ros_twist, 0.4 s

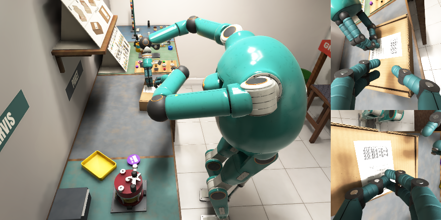R 468 -290 97, -15 52 -84, 1 85 52, 0, tips 0 -1 144, 12 6 146, -12 6 146. L 398 -208 135, 45 -55 -70, -84 -1 -54, 20, tips 0 19 145, 12 -18 147, -12 -18 147. Base. Camera 302 842 838, 5 -77 -63, -100 -7 0

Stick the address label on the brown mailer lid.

right_twist: {linear: {x: -0.054, y: 0.002, z: -0.029}, angular: {x: -0.18, y: -0.18, z: -0.11}}
right_gripper: {position: 0.000}
right_thumb: {thumb_x: 0.000, thumb_y: 0.009, thumb_z: -0.005}
right_index: {index_x: 0.000, index_y: -0.008, index_z: -0.003}
right_middle: {middle_x: 0.000, middle_y: -0.009, middle_z: -0.002}
left_twist: {linear: {x: 0.056, y: 0.185, z: 0.032}, angular: {x: -0.02, y: -0.06, z: -0.05}}
left_gripper: {position: 0.020}
left_thumb: {thumb_x: 0.000, thumb_y: 0.000, thumb_z: 0.000}
left_index: {index_x: 0.000, index_y: 0.000, index_z: 0.000}
left_middle: {middle_x: 0.000, middle_y: 0.000, middle_z: 0.000}
cmd_vel: {linear: {x: 0.000, y: 0.000}, angular: {z: 0.000}}
